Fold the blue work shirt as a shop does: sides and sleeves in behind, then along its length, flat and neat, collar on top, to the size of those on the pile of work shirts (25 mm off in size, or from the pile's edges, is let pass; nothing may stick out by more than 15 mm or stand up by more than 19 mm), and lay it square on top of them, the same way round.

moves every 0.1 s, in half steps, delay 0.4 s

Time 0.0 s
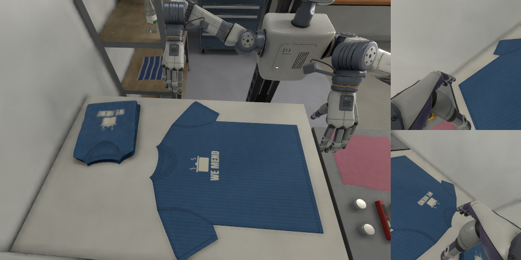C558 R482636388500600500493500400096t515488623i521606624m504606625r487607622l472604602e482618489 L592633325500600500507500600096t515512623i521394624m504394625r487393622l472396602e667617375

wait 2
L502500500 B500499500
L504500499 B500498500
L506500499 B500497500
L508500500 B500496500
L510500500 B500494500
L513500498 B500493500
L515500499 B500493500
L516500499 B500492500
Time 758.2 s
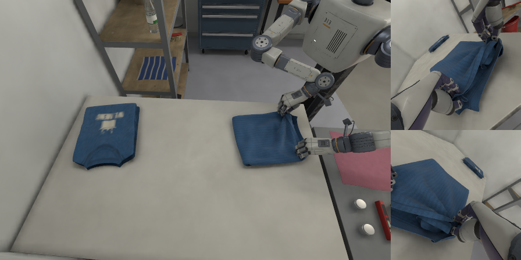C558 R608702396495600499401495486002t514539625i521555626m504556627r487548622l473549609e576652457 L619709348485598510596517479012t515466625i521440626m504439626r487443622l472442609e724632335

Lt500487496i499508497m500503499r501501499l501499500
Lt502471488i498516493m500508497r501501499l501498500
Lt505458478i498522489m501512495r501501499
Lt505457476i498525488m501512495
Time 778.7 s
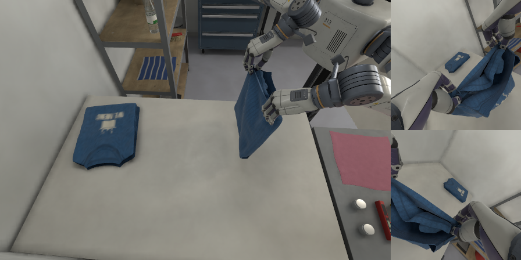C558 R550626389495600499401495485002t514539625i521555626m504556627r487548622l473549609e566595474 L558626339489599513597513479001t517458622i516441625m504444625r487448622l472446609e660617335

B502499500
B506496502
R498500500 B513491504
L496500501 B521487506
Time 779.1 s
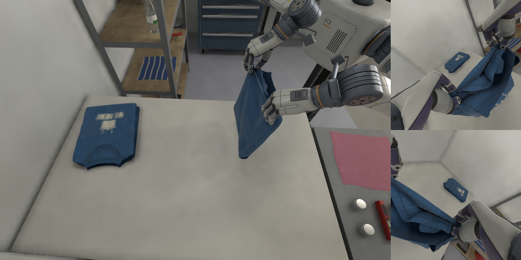C558 R550626389495600499401495485002t514539625i521555626m504556627r487548622l473549609e566595474 L558627339489599513597513479001t517458622i516441625m504444625r487448622l472446609e660617335

B527482507
B533477509
B539474511
B544470513
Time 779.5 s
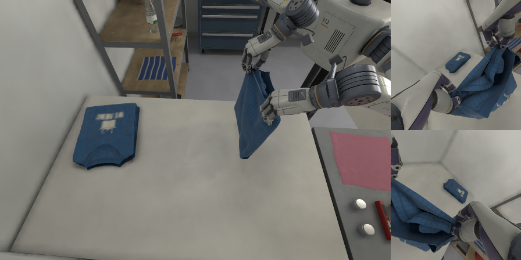C558 R547626388494600499401494485002t514539625i521555626m503556627r487548622l473549609e563595474 L556626338489598513597514480001t517458622i516441625m504444625r487448622l472446609e657617335

B547467514
B551464515
B553461516
B554458516
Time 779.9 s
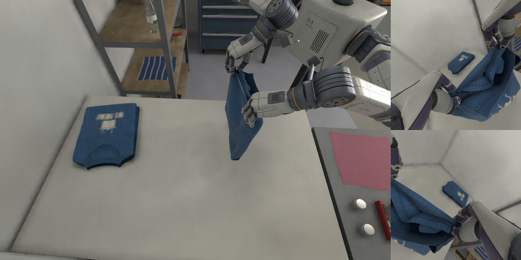C558 R531626386495600499402495482002t514539625i521555626m503556627r487548622l473549609e546595472 L541626336488598513598514483001t517458622i516441625m504444625r487448622l472446609e644616336

B555457516
B556457517
B554457517
B551456516
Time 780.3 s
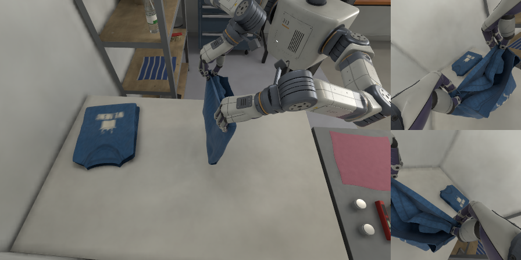C558 R507626381495600499403495477002t515539625i521555626m503556627r487548622l473549609e520595469 L519626333488598512598514487001t517458622i516441625m504444625r487448622l472446609e624616337

B548458515
B546460514
B542462513
B538465512
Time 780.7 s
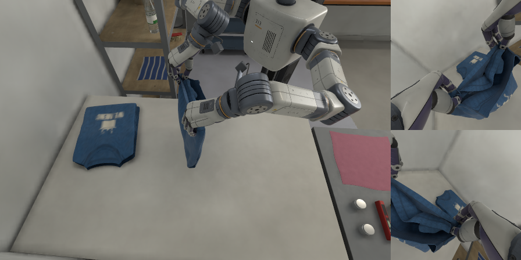C558 R478627377495600499404495472002t515539625i521555626m503556627r487548622l473549609e482595464 L493627329487599512599513493001t516458622i516441625m504444625r487448622l472446609e594616340

B533469511
B528474509
B522479508
B516484506
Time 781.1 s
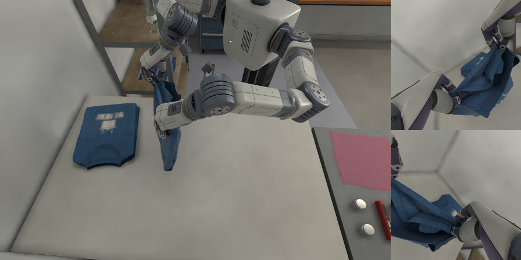C558 R460626375495600498405495468002t515539625i521555626m503556627r487548622l473549609e463595462 L476626327487599511599513497001t516458622i516441625m504444625r487448622l472446609e579616341

B510490503
hold
hold
hold
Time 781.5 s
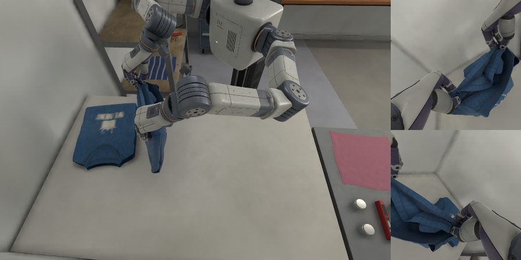C558 R446626373495600498406495466002t515539625i521555626m503556627r487548622l473549609e445595460 L464627326487599511599513499001t516458622i516441625m504444625r487448622l472446609e564616343

hold
hold
hold
hold
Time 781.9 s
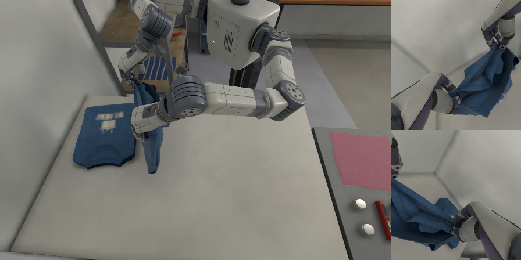C558 R445626373495600498406495465002t515539625i521555626m503556627r487548622l473549609e443595460 L463626326487599511599513499001t516458622i516441625m504444625r487448622l472446609e563616343

hold
hold
hold
hold
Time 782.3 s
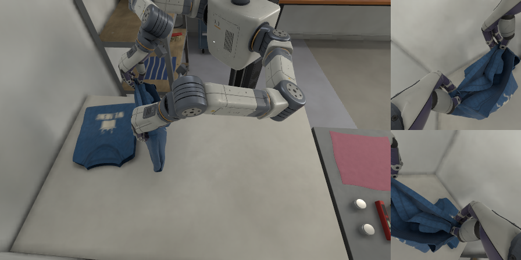C558 R445626373495600498406495465002t515539625i521555626m503556627r487548622l473549609e443595460 L463626326487599511599513499001t516458622i516441625m504444625r487448622l472446609e563616343

hold
hold
hold
hold
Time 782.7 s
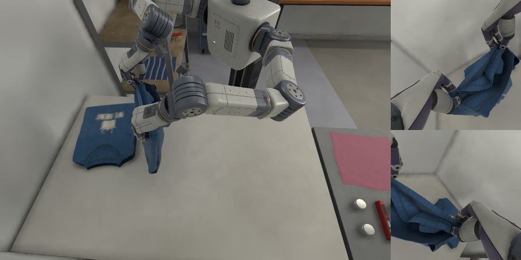C558 R445626373495600498406495465002t515539625i521555626m503556627r487548622l473549609e443595460 L463626326487599511599513500001t516458622i516441625m504444625r487448622l472446609e563616343

hold
hold
hold
hold
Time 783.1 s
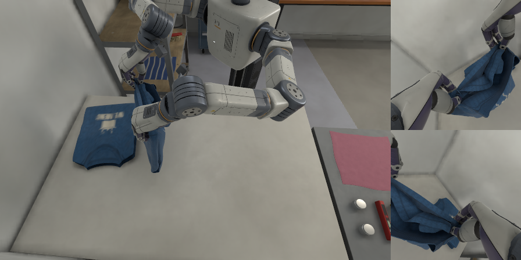C558 R445626373495600498406495465002t515539625i521555626m503556627r487548622l473549609e443595460 L463626326487599511599513500001t516458622i516441625m504444625r487448622l472446609e563616343

hold
hold
hold
hold
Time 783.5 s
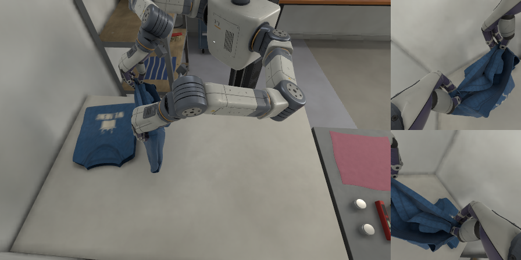C558 R445626373495600498406495465002t515539625i521555626m503556627r487548622l473549609e443595460 L463626326487599511599513500001t516458622i516441625m504444625r487448622l472446609e563616343

hold
hold
R492500500500498500500 L496500501500498500500
R483500503500496500500 L489500504500496500500
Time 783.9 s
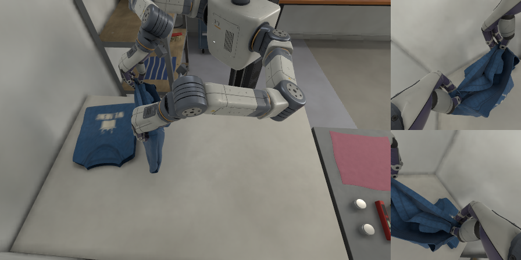C558 R445626373495600498406495465002t515539625i521555626m503556627r487548622l473549609e443595460 L463626326487599511599513500001t516458622i516441625m504444625r487448622l472446609e563616343

R477500503500494498500 L484498507500494498500
R477498503500492498500 L484498507500492498500
R475498503500492498500 L486498507500492498500
R473498503500494498500 L486498507500492498500
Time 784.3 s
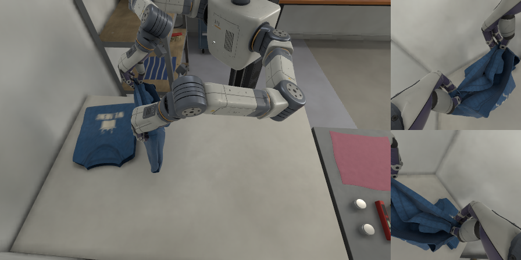C558 R444626373495600498407495465002t515539625i521555626m503556627r487548622l473549609e443595460 L462626326487599511599513500001t516458622i516441625m504444625r487448622l472446609e563616343

R471500502500492498500 L482498509502492498500
R467500503500490500500 L480500510502492500500
R462500507500490498500 L477500514500490498500
R460500508502490498500 L476498516500488498500
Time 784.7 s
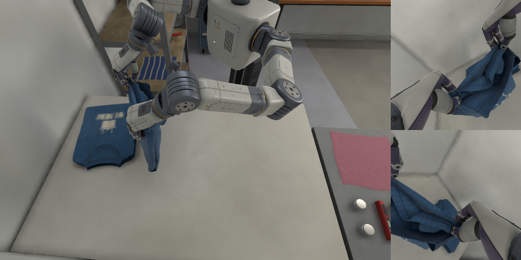C558 R438626373497600498409496460002t515539625i521555626m503556627r487548622l473549609e440596463 L459626327487599510599512506001t516458622i516441625m504444625r487448622l472446609e560615343

R456498507502488498500 L474496517500488498500
R453498509500486498500 L474498519500488498500
R447498510500486498500 L471498525502486498500
R445500511500486498500 L468498528503484496500
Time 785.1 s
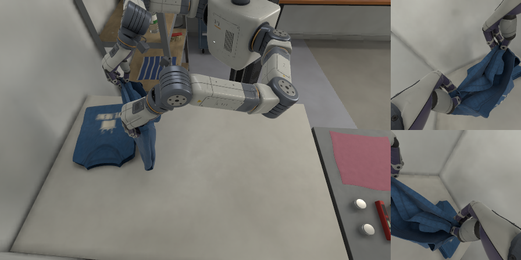C558 R431626374498600499412498453002t515539625i521555626m503556627r487548622l473549609e437598466 L454626330488599511599511513001t516458622i516441625m504444625r487448622l472446609e557615344

R440500512501484496500e485506522 L465498530501482496500
R438500514503482496500 L465498532501482496500
R436498515503482496500 L464498538502482498500e472478515
R434500515501480496500 L461498541503480496500
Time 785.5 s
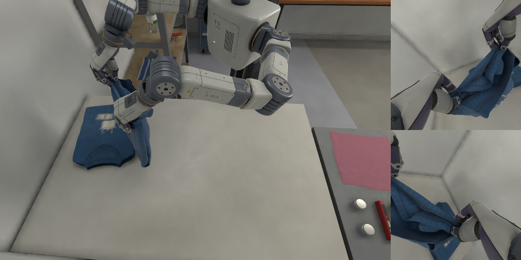C558 R420626376499600500417500445002t516539625i521555626m503556627r487548622l473549609e434600470 L448626334488599511597509523001t516458622i516441625m504444625r487448622l472446609e553613346

R431500517498478500500 L460496545500478498500
R429500520498476502500 L459498551500476498500
R430500523497474504500 L458498555500474500500
R430500524497474504500 L457498561500472500500
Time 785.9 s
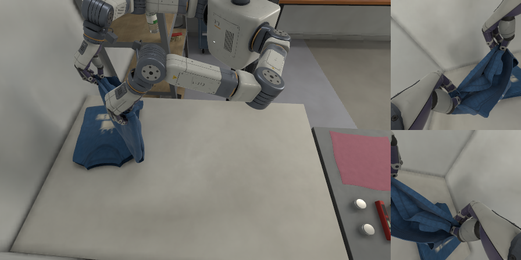C558 R407626379502600502425503434002t516539625i521555626m503555627r487548622l473549609e431602473 L440626342489599511593506536001t516458622i516441625m504444625r487448622l472446609e547609349

R431500529497474504500 L458498567500472500500
R433500529497474504500 L459498571500472500500e448474543
R437500530495474503500 L461498574500472500500e452472547
R441500531495474503500 L463498574500474500500
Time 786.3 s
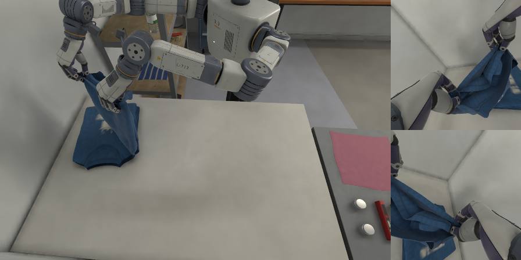C558 R389626384501600501440501420001t517539625i521556626m504555627r487548622l473549609e428606477 L430625355488599509583505555001t515458622i516441625m504443625r487448622l472446609e536604355

R447500530497474504500 L467498573500474500500
R456502528499476506500 L470500569500476500500
R464502525500480508500 L475500564502478502500
R468500526502484509500 L477498561504482503500
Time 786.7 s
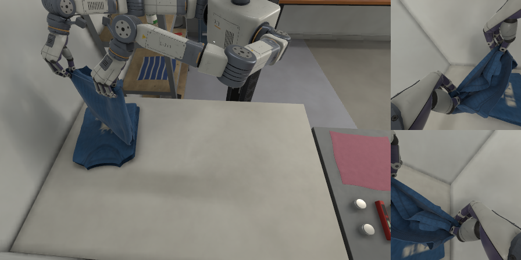C558 R377626390499600498455498411001t517539625i521556626m504555627r487548622l473549609e428607477 L422625368487599507572505569001t515458622i516441625m504443625r487448622l472446609e527600363

R472498525502486511500 L480498557505484503500
R477500524502488511500 L483498554505484503500e473490543
R479502522502488509500 L484500550504486503500e478490540
R481502523502488509500 L484500548504488503500
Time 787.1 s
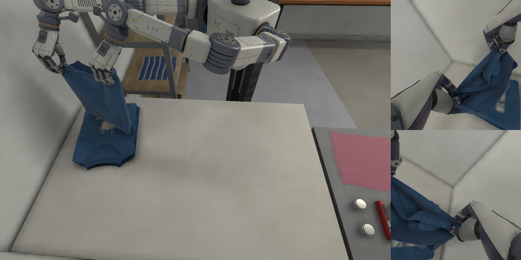C558 R367627396495600497470496405001t518539625i521556626m504555627r487548622l473549609e429607474 L416625383485599505559505581001t515458622i516441625m504443625r487448622l472446609e517597374

R486500520502490509500 L487500544505488505500
R488500518503492507500 L490498541503490505500
R491500516503492507500 L490498537504492503500
R493500515503494507500 L491500533504492503500
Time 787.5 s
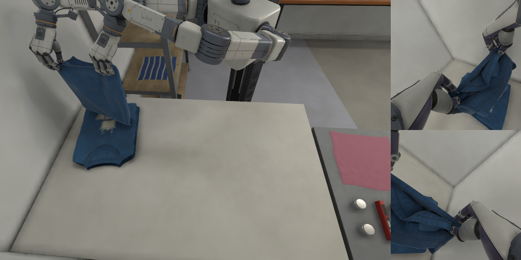C558 R362627401489599498480496402001t518539625i521556626m504554627r487548622l473549609e430605473 L412625394482598507550503587001t515458622i516441625m504443625r487448622l472446609e511596383

R493500515501494504500 L494500529504492501500
R493502513501494504500t503542476 L494500527502492500500
R496500511501494504500 L495500524502492502500
R498500512501496504500 L495500524502494502500
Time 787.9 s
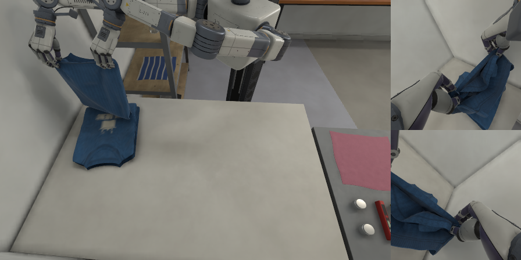C558 R359627405483599499486497401001t518539625i521556626m504554626r487548622l473549609e429605475 L409625403479597509543501590001t514458622i516441625m504443625r487448622l472446609e507596390

R498500512501496504500 L496498520502494502500
R498502510502496502500 L496500518502496500500
L498500510
hold
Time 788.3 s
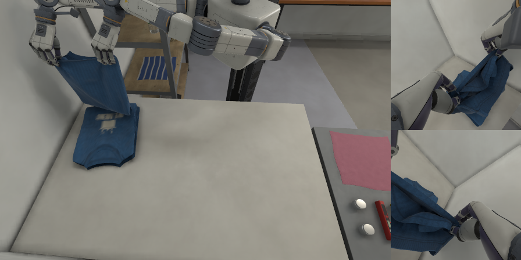C558 R358627407480598499490497401001t519539625i521556626m504554626r487548622l473549609e427606479 L408625409477597509538500593001t514458622i516441625m504443625r487448622l472446609e504596395

L502500500
hold
hold
hold
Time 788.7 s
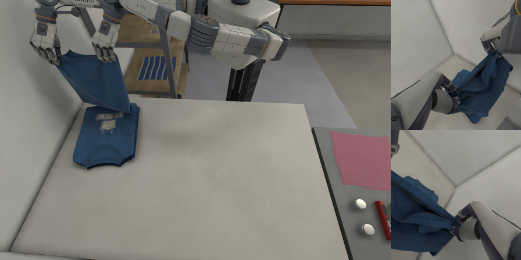C558 R357628409479598500492498400001t519539625i521556626m504554626r487548622l473549609e426607481 L407625412477597509536500593001t514458622i516441625m504443625r487448622l472446609e503596399

hold
hold
hold
hold
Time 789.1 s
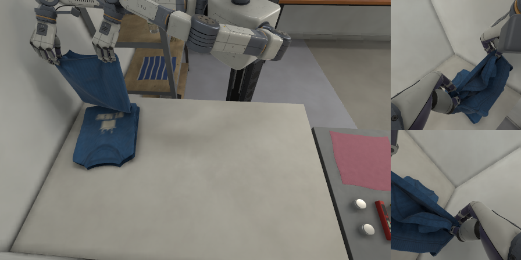C558 R357628409479598500492498400001t519539625i521556626m504554626r487548622l473549609e426607481 L407625412477597509536500593001t514458622i516441625m504443625r487448622l472446609e503596399

hold
hold
hold
hold
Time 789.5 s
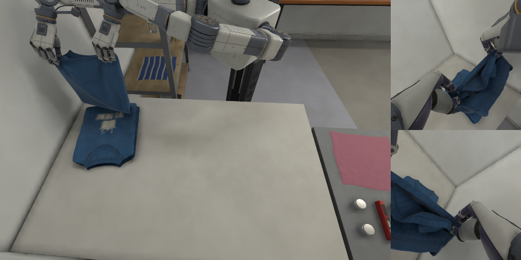C558 R357628409479598500492498400001t519539625i521556626m504554626r487548622l473549609e426607481 L407625412477597509536500593001t514458622i516441625m504443625r487448622l472446609e503596399

hold
R500500502500498502500 L499500504502498502500
R499500504502498502500 L498500508504498503500
R499502506502498500500 L500500510506498501500
R501500506504498501500 L500500512508498502500
R500502508504496501500 L499502514510498502500
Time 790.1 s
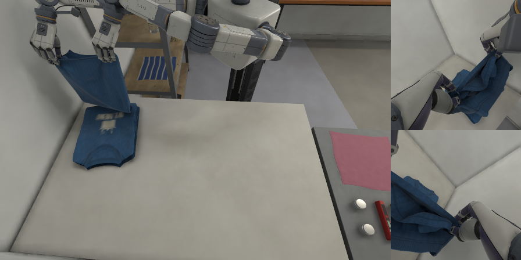C558 R357628409479598500492498400001t519539625i521556626m504554626r487548622l473549609e426608481 L407625412476597509535499594001t514458622i516441625m504443625r487448622l472446609e503596398

R500502510506496501500 L498502518509498504500
R498502512506496501500 L500502522511498504500
R500502512505496503500 L499502526515496505500e500496502
R499504514508494502500 L499504526518496504500e504492503
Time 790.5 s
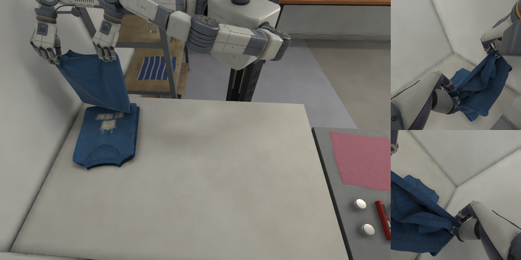C558 R357628410478598501493499400001t519539625i521556626m504554626r487548622l473549609e426607482 L407625414475596513534496594001t514458622i516441625m504443625r487448622l472446609e503597399

R499506516508494502500 L498504530517496506500e502490502
R501502515507494504500 L498504530515496505500e502496500
R499504516507494504500 L498502528517496506500r500501500
R499506514508494502500 L498504530518496504500
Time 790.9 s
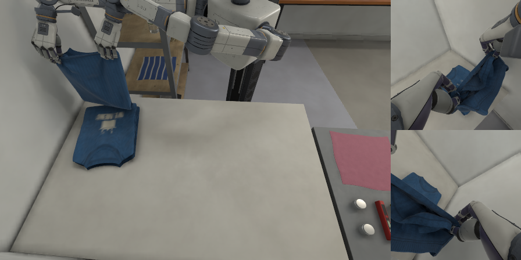C558 R357629413476597504497504400001t519539625i521556626m504554626r487548622l473549609e426607481 L406626420471593522532487594001t514458622i516441625m504443625r487448622l472446609e503597399

R500504512508496502500 L497504524516496503500e500500500
R500502510508496502500 L498504522513498505500e502494498
R502502513506496501500 L498502520511498504500e502494498
R502502509504496501500 L498502518510498502500t506467481
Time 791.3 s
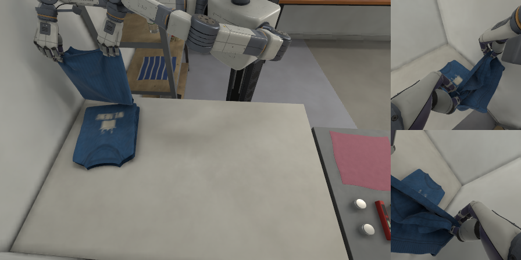C558 R356630417474596509502510400001t519539625i521556626m504554626r487548622l473549609e426607482 L406627427467588533530477593001t514458622i516441625m504443625r487448622l472446609e503597399

R500502508504498501500 L499500514508498502500
R499502506 L498502512505498503500
R499500504502498500500 L498502508505498503500
L501500504504500501500
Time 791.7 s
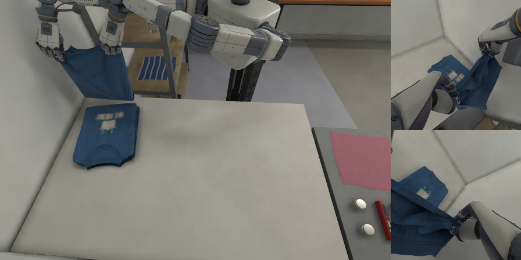C558 R356630419473595513504514401001t519539625i521556626m504554626r487548622l473549609e426607482 L405627431464584540529470591001t514458622i516441625m504443625r487448622l472446609e503596399

hold
hold
hold
L500500500
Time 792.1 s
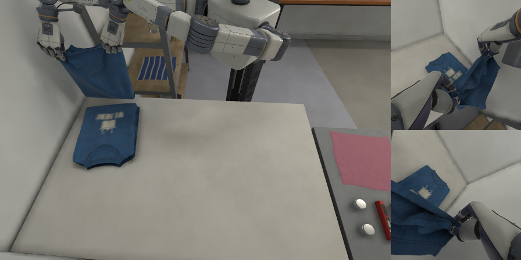C558 R356631420472595514506516402001t519539625i521556626m504554626r487548622l473549609e426606483 L404628434462582543528465590001t514458622i516441625m504443625r487448622l472446609e503597398

hold
R502500500
hold
hold
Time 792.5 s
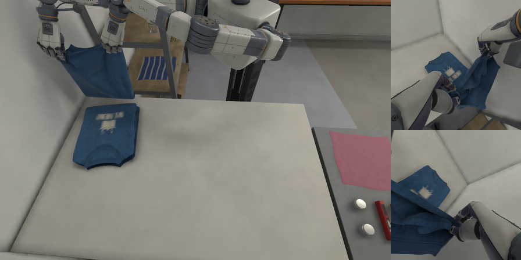C558 R356631420472595514506516402001t519539625i521556626m504554626r487548622l473549609e426606483 L405628434462582544528465589001t514458622i516441625m504443625r487448622l472446609e503597398

hold
hold
hold
hold
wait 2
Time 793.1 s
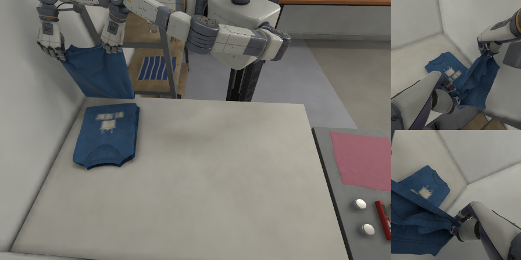C558 R356631420472595514506516402001t519539625i521556626m504554626r487548622l473549609e426607483 L405628434462582544528465589001t514458622i516441625m504443625r487448622l472446609e503597398

R500506500 L500506500
R500514500 L500514500
R500516500502500498500 L500516500498500498500
R500512498 L500512500
R500508498498502498500 L500508498496502497500
R500504498496502497500 L503504495495502497500
R501502496494502499500 L502502490491502496500
R502502492494502499500 L501502484488502498500
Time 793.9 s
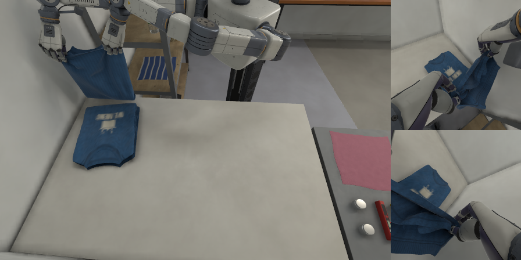C558 R356633420473595515506517402001t519539625i521556626m504554626r487548622l473549609e425608484 L405630434463582543528465590001t514458622i516441625m504443625r487448622l472446609e502598398

R500504490494504499500 L503502476488502498500
R501502484493504496500 L504502470489502496500
R500502482493502496500 L504502468489502496500
R500504480490502498500 L502502468487502495500
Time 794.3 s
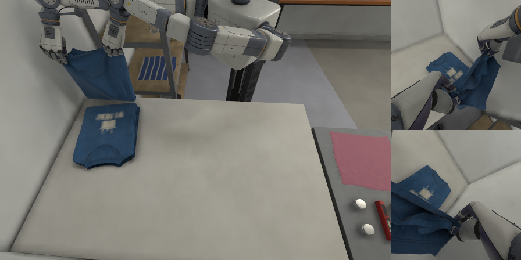C558 R357634420474596513505515401001t519539625i521556626m504554626r487548622l473549609e425609484 L405631433465585540529469591001t514458622i516441625m504443625r487448622l472446609e502598399

R502506482490502498500 L502504468487500495500
R499508484489502496500 L502508470487500493500
R500510480489502496500 L502510470487500493500
R503514476487502495500 L502512468487500493500
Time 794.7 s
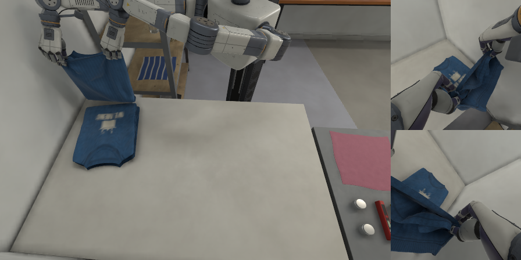C558 R357635417477597509503509400001t519539625i521556626m504554626r487548622l473549609e425610483 L406632427468589533529476593001t514458622i516441625m504443625r487448622l472446609e503598398

R503518474487502495500 L503514466487500493500
R501520476485500495500e498512500 L503518466489500492500e500500500
R501524474485498495500 L502522468489498492500
R501526476485500495500t502542476 L502522468489498494500
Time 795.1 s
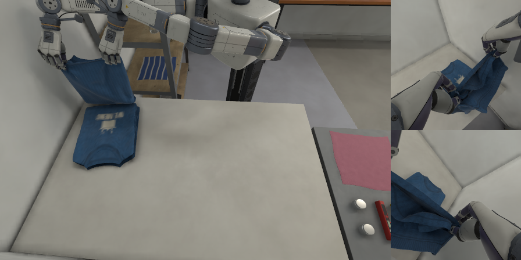C558 R357637412479598501501501400001t519539625i521556626m504554626r487548622l473549609e425612482 L406634419473593524529484594001t514458622i516441625m504443625r487448622l472446609e503598398

R504530472486500497500 L502524470491498494500e496524491
R502530472488500498500 L502528468493498494500
R504528470492500500500 L502530470495498495500
R504528472494502501500 L502528472496498497500
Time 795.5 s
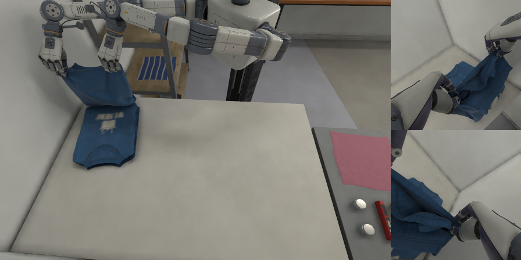C558 R357641406483598491501491400001t519539625i521556627m504554626r487548622l473549609e424616482 L407638412478596516528490596001t514458622i516441625m504443625r487448622l472446609e502598398

R503528474495502503500 L503526474496498497500e499524485
R503530474496502501500 L503526474e500528482
R503528474496500501500 L503526476498498498500e501526484
R503526476496500501500 L501526476496498497500e500518492
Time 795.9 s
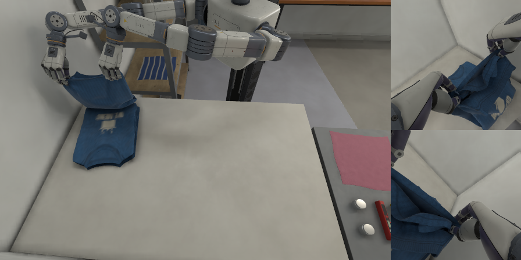C558 R358648399485597482501482402001t519540625i521557627m504554627r487548622l473549609e424621481 L407644405482598510526495596001t514458622i516441625m504443625r487448622l472446609e502603396

R502522478495502503500 L502524478e502510490
R502520480495502503500 L502522480
R504520482496502501500 L502518480
R504520482496502501500 L502518482
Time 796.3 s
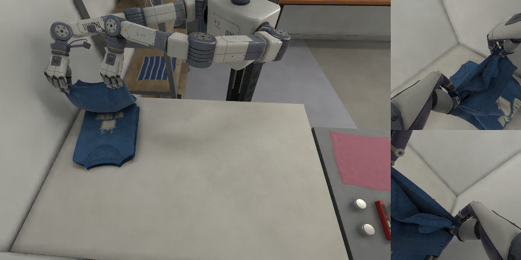C558 R359654394484596479500479402001t519540625i521557627m504554627r487548622l473549609e425625479 L408650399483598509525496597001t514458622i516441625m504443625r487448622l472446609e502608393

R502516482495502503500 L501516484
R501516484 L503516484
R501514486498502502500 L503514484
R502512488496502501500 L501512486
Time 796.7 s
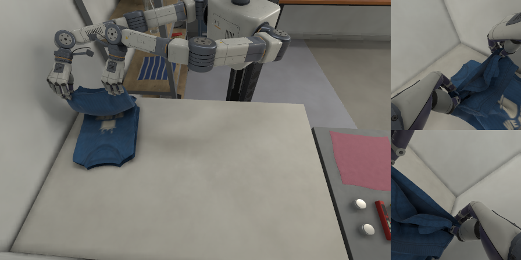C558 R359659389482596477499476403001t519540625i521557627m504554627r487548622l473549609e425628477 L408655394484598507525497597001t514458622i516441625m504443625r487448622l472446609e502610390

R502512488 L500512488e497518493
R500512490498502502500 L500512490e500522492
R502512488 L502512490
R502510490498500502500 L502508488
